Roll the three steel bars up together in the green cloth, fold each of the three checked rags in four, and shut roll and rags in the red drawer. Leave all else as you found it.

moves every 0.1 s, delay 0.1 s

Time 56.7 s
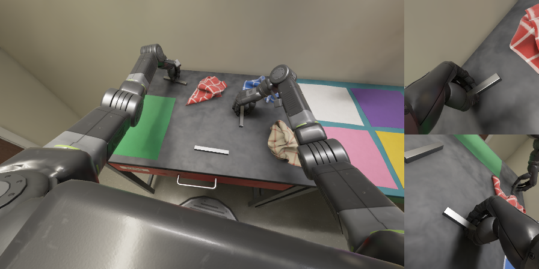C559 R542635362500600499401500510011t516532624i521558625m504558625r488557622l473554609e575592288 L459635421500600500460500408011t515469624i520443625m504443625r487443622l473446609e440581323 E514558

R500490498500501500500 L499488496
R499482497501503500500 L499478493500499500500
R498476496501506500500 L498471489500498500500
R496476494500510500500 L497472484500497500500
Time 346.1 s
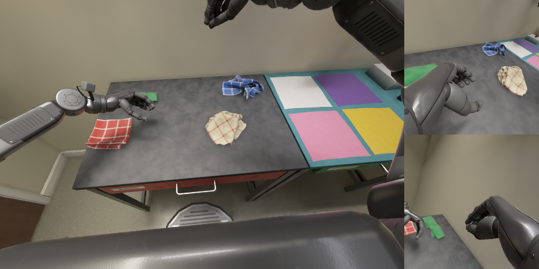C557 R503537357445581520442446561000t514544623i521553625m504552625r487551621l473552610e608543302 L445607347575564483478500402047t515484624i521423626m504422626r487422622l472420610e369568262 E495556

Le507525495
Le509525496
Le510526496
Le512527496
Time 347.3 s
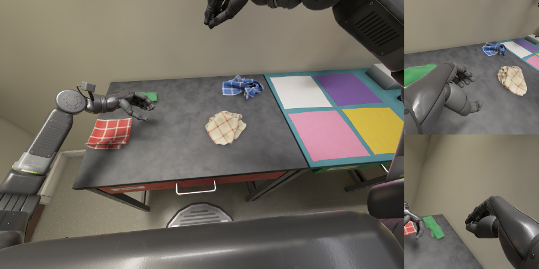C557 R503537357445581520442446561000t514544624i521554626m504552625r487551621l473552610e608543302 L445607347575564483478500402047t515484624i521423626m504422626r487422622l472420610e383597259 E495556

R508503499498500500500 L507499498501500502500t500497500i500502500m500502500r500502500
R517509500496500501500t501498500i500501500m500504500r500505501l499505500 L515499495502500505500m500501500r500505500l500504500
R529517501493501501500t501484501i500513501m500515501r500516501l498513501 L526500492503501509500t501491499i500505499m500503499
R536522501491501502500t501473501i500521500m500519501r500520501l499520501 L533501491504502512500t500497500i500503500m500504500
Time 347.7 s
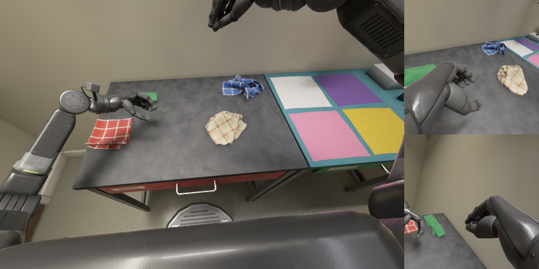C557 R506539358445581518443447563000t514543624i521554626m504554625r487554622l472555610e610544300 L449607346572567484478501402043t515482624i521424626m504423626r487425622l472422610e383597259 E495556

R539525501489501502500t500475500i500521499m500521500r501521500l500521500 L537503490504502513500t500494499i500504499m500503499
R539527501489501502500 L537504490504502513500t500502500i500501500m500501500
R537527501490501501500r500507499l501509499 L536504490504501513500m500501500
R536528500490501501500r500503499l501504499 L536505490504501513500i500499501
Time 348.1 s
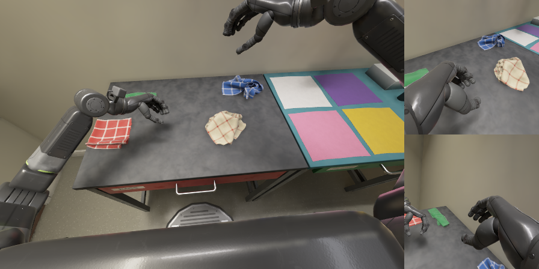C557 R520549358443582508445455570045t515517625i521576625m504577626r488577622l472577610e616549293 L461609343560579486475501403035t515477624i521428625m504426625r487426622l472424610e385597263 E495556

R535528500490501502500 L535505490504502513500i500499500
R534529500489501502500 L536506490504502512500
R533530500489501502500 L535506490504502513500
R533530500489501501500e509504484 L536507490504501513500
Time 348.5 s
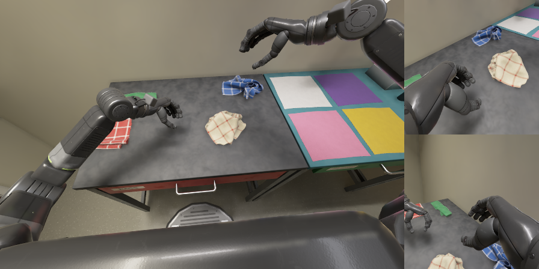C557 R533560358441581498447463576047t515516624i521577625m504578626r488578621l473580609e622553285 L474612340545588489473502404037t515479624i521427625m504427625r487426622l472424610e391599270 E495556

R532531500489502502500e508503485 L535508490504501512500
R531531500489503502500 L535509490504501511500
R530533499488504503500 L534510490504501510500
R530533498488504503500 L535510491504501511500
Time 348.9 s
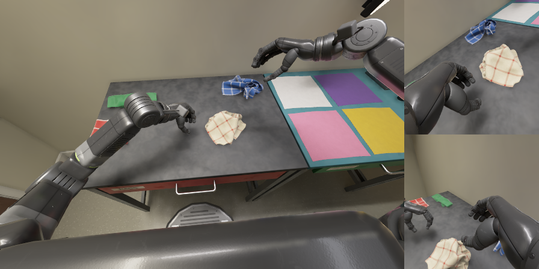C557 R545572358439578488450474583047t515516624i521577625m504578626r488578621l473580609e625555279 L487616337531595493471502404037t515479624i521427625m504427625r487426622l472424610e401601277 E495556

R529534498488504503500 L534511491504501511500
R528535498488503503500 L534512491504501511500
R527536497488503503500 L534514491504501510500
R527536497488503503500 L534514491504501510500
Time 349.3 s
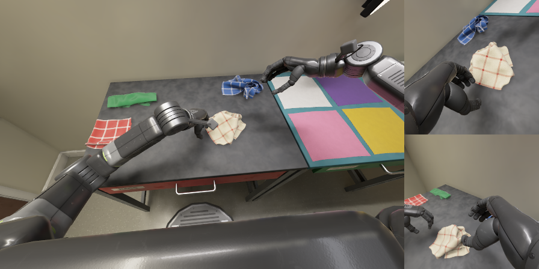C557 R556585357434572479455485588047t515516624i521577625m504578626r488578621l473580609e626557275 L499620334517599497470503405037t515479624i521427625m504427625r487426622l472424610e413603284 E495556

R525534496489504502500 L531513491504501509500
R521531497490503502500 L528512492504500509500
R516525497492503502500 L521510494503500507500
R511518498494502502500 L516507495502500505500
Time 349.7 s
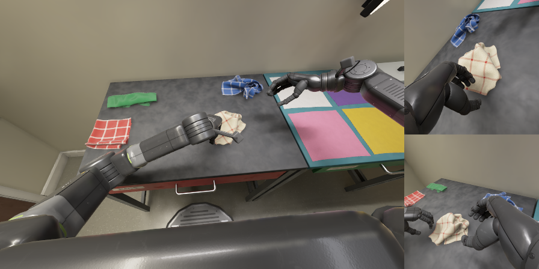C557 R565598356431566472459496591047t515516624i521577625m504578626r488578621l473580609e626560273 L510626331504600502469503405037t515479624i521427625m504427625r487426622l472424610e426605287 E495556

R506510498 L508503497
R501503499
hold
hold
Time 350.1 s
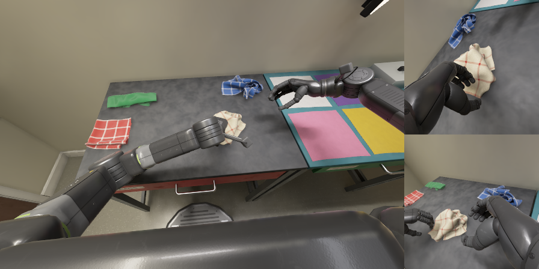C557 R568602356429564470461499592047t515516624i521577625m504578626r488578621l473580609e626562273 L514627330501600503469503405037t515479624i521427625m504427625r487426622l472424610e431605288 E495556

hold
hold
hold
R499498499 L498500500
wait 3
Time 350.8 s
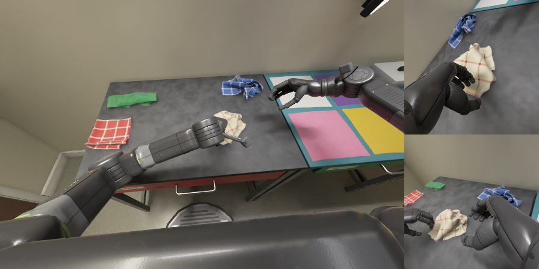C557 R568601356429564470461499592047t515516624i521577625m504578626r488578621l473580609e626562273 L513628331501600503469503405037t515479624i521427625m504427625r487426622l472424610e431605288 E495556

L499502500
L499505500
L499508500
L499510499
L499511499
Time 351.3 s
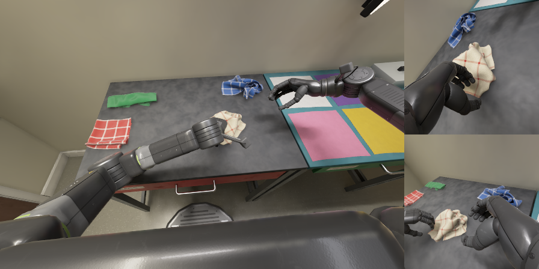C557 R568601356429564470461499592047t515516624i521577625m504578626r488578621l473580609e626562273 L513629331501600503469504405037t515479624i521427625m504427625r487426622l472424610e431606287 E495556

L499511499
L500511500
L499511500
L500509500
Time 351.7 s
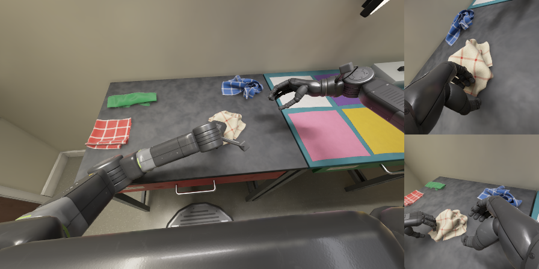C557 R568601356429564470461499592047t515516624i521577625m504578626r488578621l473580609e626562273 L513634331501600503469503405037t515479624i521427625m504427625r487426622l472424610e430607286 E495556

L499505500
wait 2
R499499499 L499500500t500498500i500502500m500502500r500502500l500502500
L500500501501500500500i500501500m500501500r500505500l500506500
L500500502t500493500i500503500m500502500r500505500
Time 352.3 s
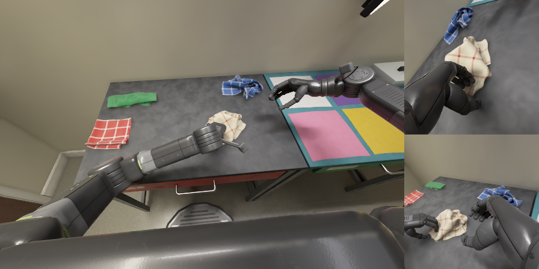C557 R568601356429564470461499592047t515516624i521577625m504578626r488578621l473580609e626562273 L513636331501600503469503405037t515479624i521427625m504427625r487427622l472424610e430608285 E495556

L500500503t500491499i500503500r500504500
L500500503t501488498i500505499m500503499r500503500l500502500e500497504
Lt500493499m500503500r500503500l500503500
L500499502t500493498i500505499m500504499r500503500l500504500
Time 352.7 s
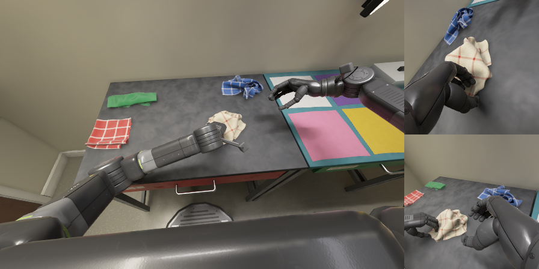C557 R568601356429564470461499592047t515516624i521577625m504578626r488578621l473580609e626562273 L514636332501600504469504405026t515471623i521431625m504430625r487432622l472430610e431607285 E495556

L500499501t500494499i500505500m500504500r500503500
L500499502l501503500
L500499501t500496500i500503500m500503500r500502500
L500498502501500500500t500497499i500503499m500503499r500503500l500503500
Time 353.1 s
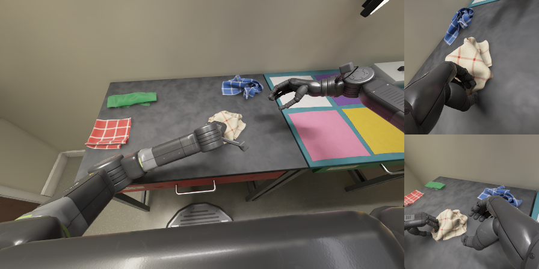C557 R568601356429564470461499592047t515516624i521577625m504578626r488578621l473580609e626561273 L514636333501600504469504405013t516464622i521437624m504434625r487436622l472434610e431607286 E495556

L500498502t500497499i500503499m500503499r500504500l500503500
L500499502t500497500i500503500m500503500l500503500
L500499502t500498500
Lr500501500
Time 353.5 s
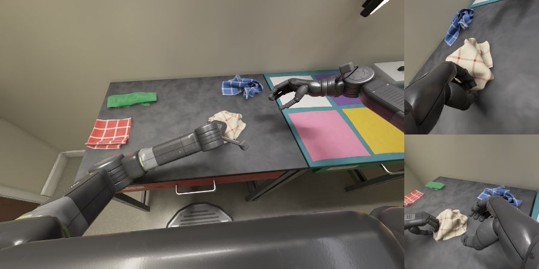C557 R568601356429564470461499592047t515516624i521577625m504578626r488578621l473580609e626561273 L514636334501600505469505405006t516460621i521440624m504438624r487440622l472437610e431607286 E495556

L500499501501500499500t500497500i500503500m500503500r500503500l500503500
hold
Lt500497499i500503499
L499499500t500496499i500504499m500503500r500503500l500503500
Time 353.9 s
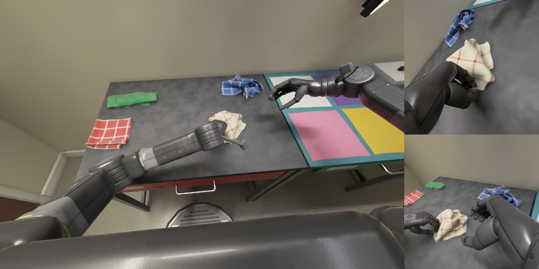C557 R568601356429564470461499592047t515516624i521577625m504578626r488578621l473580609e626561273 L515636335502600505469506405002t516459622i521442624m504440624r487442622l472440610e431607286 E495556

hold
hold
Lt500495498i499504499m500503499
Lr500501500l500501500
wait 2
L498493500500500499500
L497486501500500498500
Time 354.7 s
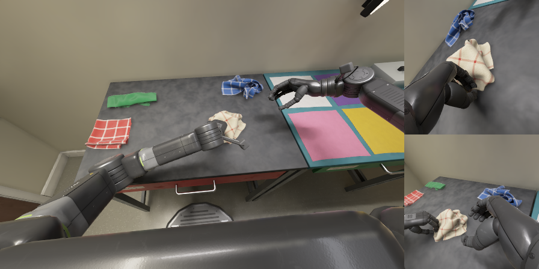C557 R568601356429564470461499592047t515516624i521577625m504578626r488578621l473580609e626561273 L515636335502600505469506405001t516459622i520443624m504443624r487446622l472444610e431606286 E495556

L497477502501501496500
L497472503502501495500i500504499
L497469504503501494500
L498467505503501494500
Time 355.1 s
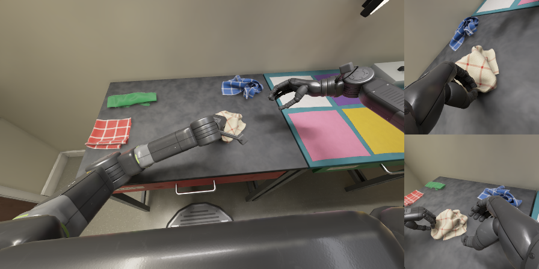C557 R568601356429564470461499592047t515516624i521577625m504578626r488578621l473580609e626561273 L514628336507600507468509406001t516459622i521443625m504443624r487446622l472444610e430605287 E495556

L498468505503502494500
L498468507504502494500e494490508
L498472507504503494500i500505498
L499474507504502495500
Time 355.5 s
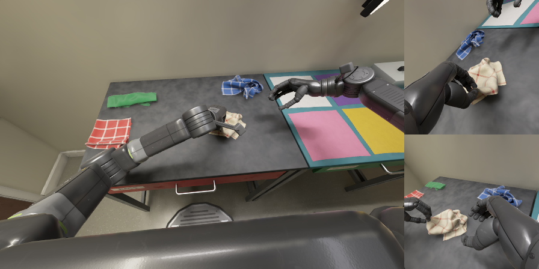C557 R568601356429564470461499592047t515516624i521577625m504578626r488578621l473580609e626562273 L514616339515598511467516407001t516459622i521443625m504443624r487446622l472444610e427603289 E495556

L500479505503502496500
L500484504502501497500t500494499
L499491502
Lr500501500
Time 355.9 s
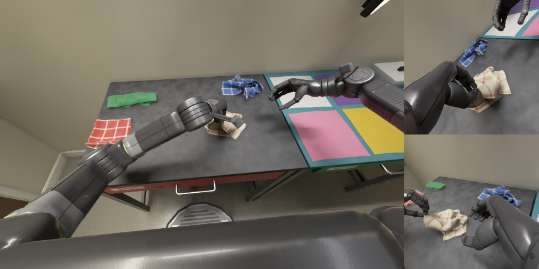C557 R568601356429564470461499592047t515516624i521577625m504578626r488578621l473580609e626562273 L514609341520597514466520408001t516458622i521443625m504443625r487446622l472444610e426600291 E495556

Lm500503500l500501500
Lm500503499
Lt501494498r500501500
Lt501493497i500506498m500503498l500501500
Lm500503499
hold
L499497500501500499500
L499491501
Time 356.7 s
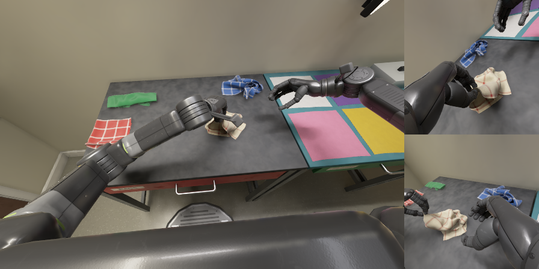C557 R568601356429564470461499592047t515516624i521577625m504578626r488578621l473580609e626562273 L514609341520597514466521408000t516458622i521443625m504443625r487447622l472446610e426600291 E495556

R499498499499500500500 L499484502502501498500
L499475503503502497500
R498499498 L498471503504503497500
L498467504505503497500
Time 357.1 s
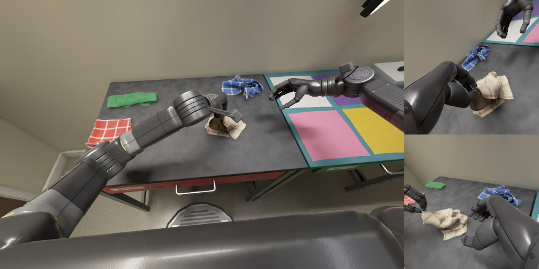C557 R568601356429564470461500592047t515516624i521577625m504578626r488578621l473580609e626561273 L514603342523596517465524409000t516458622i521443625m504444625r487448622l472446610e426599293 E495556

R497500498 L498467504505502496500
R497499499 L498468504505502496500
R496499499500500501500 L498468504504502496500e498487509
R496499498 L498469504504503496500
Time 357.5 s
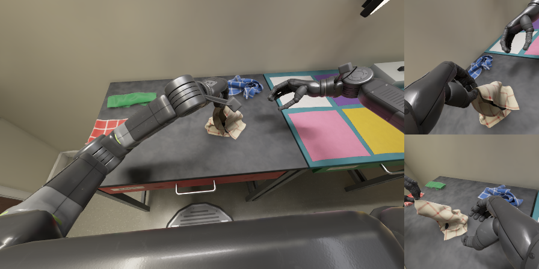C557 R567602355429564470461500592047t515516624i521577625m504578626r488578621l473580609e626562273 L514591344528593522464531412000t516458622i521443625m504443625r487448622l472446610e425595295 E495556

R496499498 L497468504504502496500
R496499498 L497469503505502496500
R496499498 L497468503504502496500
R496500498 L497469503504503496500t500493498
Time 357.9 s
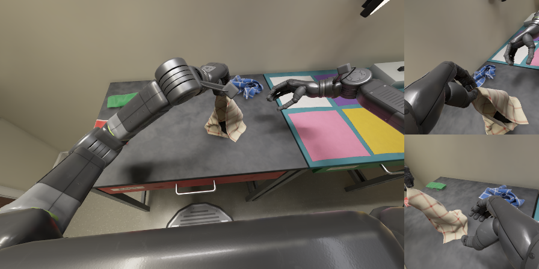C557 R566602355429563470461500592047t515516624i521577625m504578626r488578621l473580609e626562273 L514579346533591526463538415000t516458622i521443625m504443625r487448622l472446610e424591298 E495556

R496500498500500501500 L496468504504503497500e497482510
R495500498e500498501 L495468504503503497500e489474512
R494500498499500501500 L493466504503502497500e487471512
R494500498 L490466504502502497500r500501500
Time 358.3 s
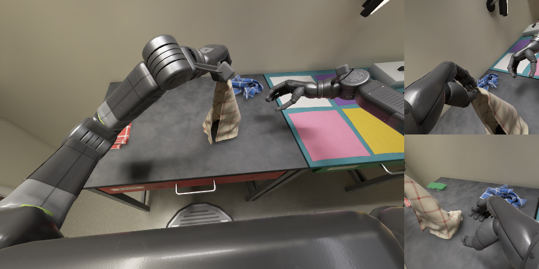C557 R564602355428563469461500592047t515516624i521577625m504578626r488578621l473580609e626562273 L513567348538588528461543418000t516458623i521443625m504443625r487448622l472446610e422584302 E495556

R494501498499501501500 L488466503503502497500
R493501497500501501500 L486467503503503497500
R492500497 L485468503503503497500
R491501497500500501500 L484470504502503497500
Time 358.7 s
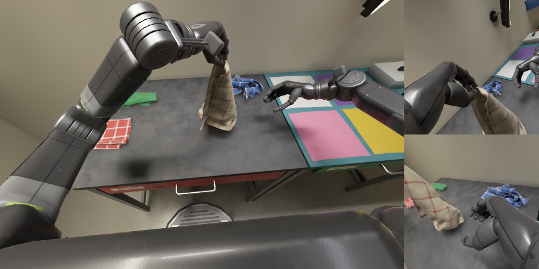C557 R562603354427561469461500592047t515516624i521577625m504578626r488578621l473580609e626561273 L509555350542586530460547421000t516458623i521443625m504443625r487448622l472446610e419576304 E495556

R490501498 L483472504502503497500
R489502497500501501500 L483476504502503497500
R488501497500501501500 L481479504503503498500
R485502496 L479481504
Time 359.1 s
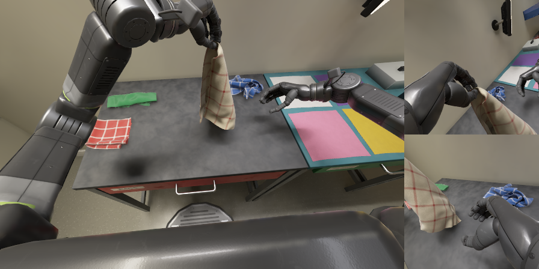C557 R559604354426560470462500593047t515516624i521577625m504578626r488578621l473580609e626562273 L503545352546583531459551424000t516458623i521443625m504443625r487448622l472446610e415572304 E495556

R482502496499501501500 L476483503502503499500
R478503495499502501500 L473485504501503499500
R476503494499502502500 L471487504501503499500
R475502494 L470489504501503499500
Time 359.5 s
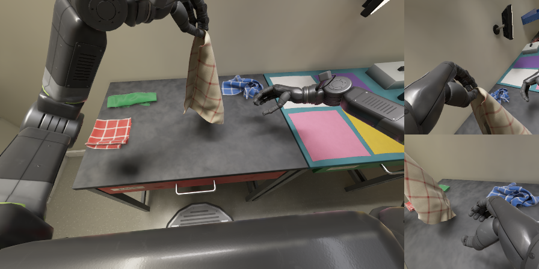C557 R552605352425559470464500593047t515516624i521577625m504578626r488578621l473580609e626563273 L494539354548582531457553427000t516458623i521443625m504443625r487448622l472446610e409570303 E495556

R477502495500501501500 L472491503501503499500
R482501496500501501500 L478494502501502499500
R487501497 L484495501501501499500
R493500498 L491498500
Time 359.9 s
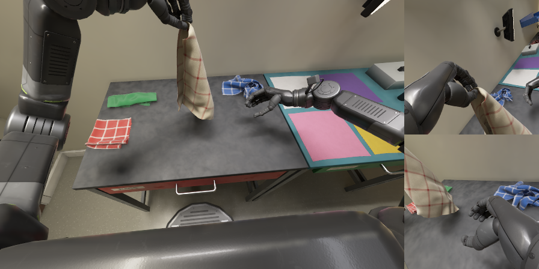C557 R545606351423558471465500594047t515516624i521577625m504578626r488578621l473580609e625564274 L485537355550581531455554429000t516458623i521443625m504443625r487448622l472446610e404569300 E495556

hold
hold
hold
hold
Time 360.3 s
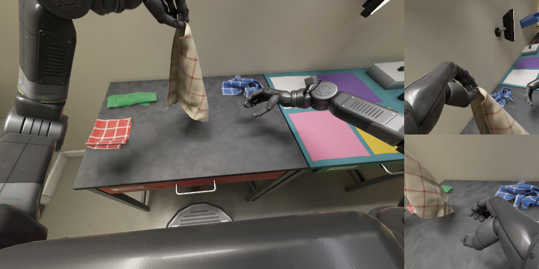C557 R544606351423557471465500594047t515516624i521577625m504578626r488578621l473580609e625565275 L484536356550581531455555429000t516458623i521443625m504443625r487448622l472446610e402570299 E495556

hold
L499498498
hold
hold
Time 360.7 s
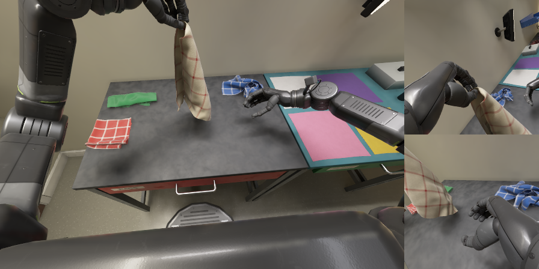C557 R544606351423557471465500594047t515516624i521577625m504578626r488578621l473580609e625565275 L484536355550581531455555429000t516458623i521443625m504443625r487448622l472446610e402570299 E495556

L498499498
hold
hold
hold
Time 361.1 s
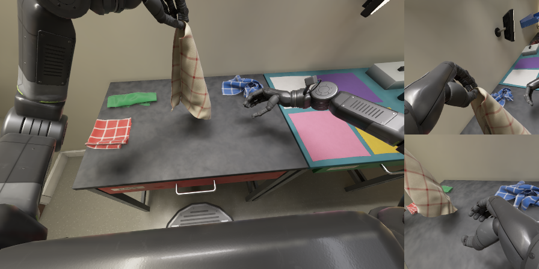C557 R544606351423557471465500594047t515516624i521577625m504578626r488578621l473580609e625565275 L484536355550581531455555429000t516458623i521443625m504443625r487448622l472446610e402570299 E495556

hold
hold
hold
hold
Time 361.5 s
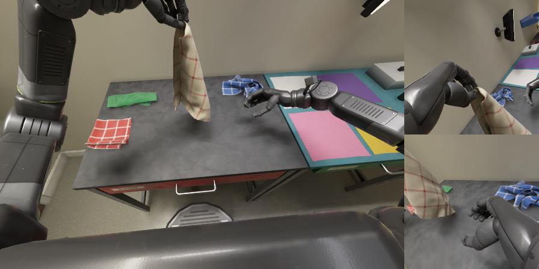C557 R544606351423557471465500594047t515516624i521577625m504578626r488578621l473580609e625565275 L484536355550581531455555429000t516458623i521443625m504443625r487448622l472446610e402570299 E495556

R498499498e499510496
Re497517495
Re496522494
Re496521494
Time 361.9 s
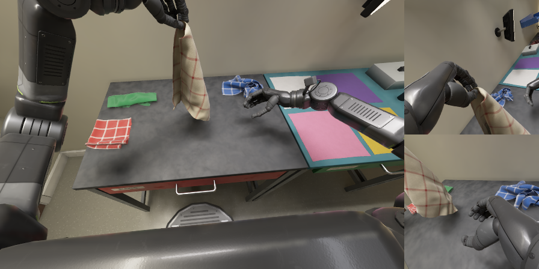C557 R543607351423557471465500594047t515516624i521577625m504578626r488578621l473580609e624568274 L484536355550581531455555429000t516458623i521443625m504443625r487448622l472446610e402570299 E495556

Re494523494
R499498499e493524494
Re491525495
Re489527495
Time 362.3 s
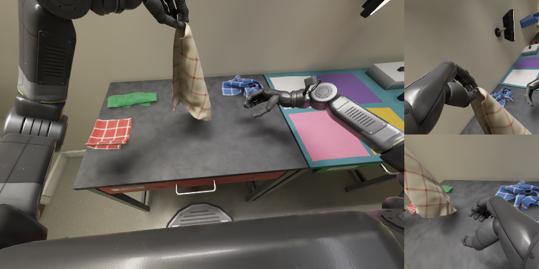C557 R544606351423557471465500594047t515516624i521577625m504578626r488578621l473580609e622576272 L484536355550581531455555429000t516458623i521443625m504443625r487448622l472446610e402570299 E495556

Re487529495
Re484531495
Re482532496
Re479532497
